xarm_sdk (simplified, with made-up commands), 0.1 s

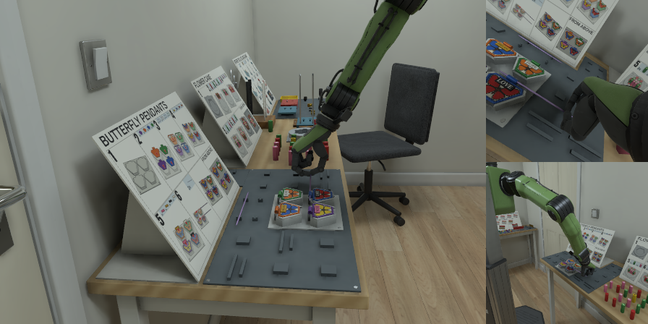R 189 -528 18, -5 14 -99, 91 -41 -11, 0, tips 18 39 106, 20 51 108, 7 44 66, -10 39 58. Base. Camera 658 392 421, -28 -90 -32, -95 31 -6
arm.set_servo_cartesian([189.4, -528.4, 18.5, -173.9, -6.3, 65.2])
arm.set_gripper_position(0)
arm.move_thumb(17.8, 39.1, 106.0)
arm.move_index(19.6, 51.3, 107.8)
arm.move_middle(6.7, 44.4, 65.6)
arm.move_ring(-9.8, 38.5, 58.1)
base.move(0.0, 0.0, 0.0)

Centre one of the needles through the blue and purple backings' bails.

arm.set_servo_cartesian([198.9, -509.8, 18.3, -174.0, -6.4, 65.2])
arm.move_thumb(18.6, 42.2, 104.2)
arm.move_index(20.1, 47.7, 105.7)
arm.move_middle(6.7, 44.5, 65.6)
arm.move_ring(-9.8, 39.3, 58.0)
